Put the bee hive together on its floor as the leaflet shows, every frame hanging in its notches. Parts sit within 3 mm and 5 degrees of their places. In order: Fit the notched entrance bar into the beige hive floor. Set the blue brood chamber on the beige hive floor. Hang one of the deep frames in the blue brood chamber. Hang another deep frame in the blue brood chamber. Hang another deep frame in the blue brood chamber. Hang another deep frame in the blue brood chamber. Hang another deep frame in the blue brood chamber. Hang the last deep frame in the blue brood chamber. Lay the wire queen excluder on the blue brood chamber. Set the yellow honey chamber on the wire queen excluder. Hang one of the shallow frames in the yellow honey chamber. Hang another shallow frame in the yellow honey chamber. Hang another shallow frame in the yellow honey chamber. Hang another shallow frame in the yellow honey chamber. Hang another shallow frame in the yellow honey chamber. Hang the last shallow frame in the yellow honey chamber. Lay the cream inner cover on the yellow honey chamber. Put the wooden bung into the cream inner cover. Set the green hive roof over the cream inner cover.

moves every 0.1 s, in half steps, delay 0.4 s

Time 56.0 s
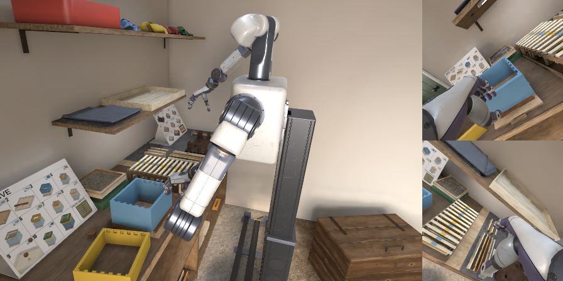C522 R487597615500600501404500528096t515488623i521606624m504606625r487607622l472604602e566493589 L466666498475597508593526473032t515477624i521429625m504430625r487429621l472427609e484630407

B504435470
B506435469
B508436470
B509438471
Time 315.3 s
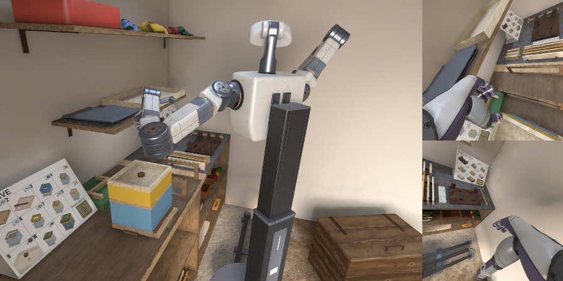C522 R617598665500600500451500587096t515488623i521606624m504606625r487607622l472604602e655493591 L429611542500600500549500413041t515481624i521425625m504425625r487425622l472423609e458582442

L491538502508490501500r500504500e527550502
L485556504511484501500t500496500i500502500m500501500e541570504
L479578506515478503500t499501500e551570501
L475592510519474505500t500496500i500502500m500501500
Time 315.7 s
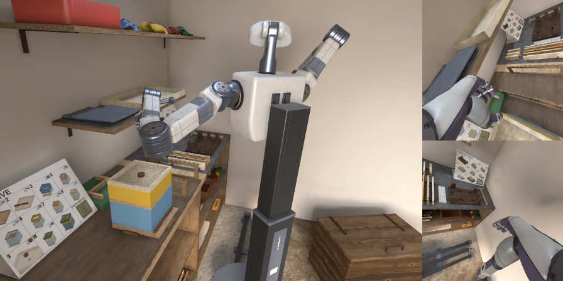C522 R617598665500600500451500587096t515488623i521606624m504606625r487607622l472604602e655493591 L429612542499600501550501414039t515480624i521426625m504426625r487426622l472424609e458581442

L461590515521472507500t499500500i501500500m501500500
L443580521521470507500t500495499i500502500m500501500
L425560528518472506500t500501500i500499500
L411546532513474507500i499500500
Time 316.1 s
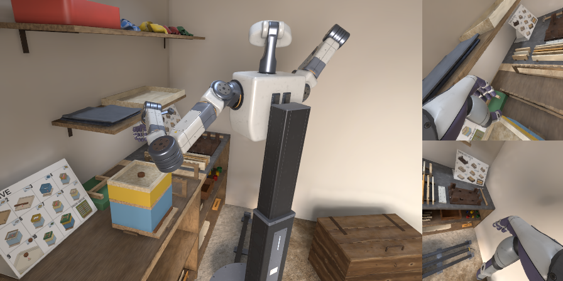C522 R617598665500600500451500587096t515488623i521606624m504606625r487607622l472604602e655493591 L425626544497599510561510422034t515477624i521429625m504428625r487429622l472427609e465594442

L407542530509474508500
L407552524507476509500
L417564514503478510500i501500500
L424574503500480510500
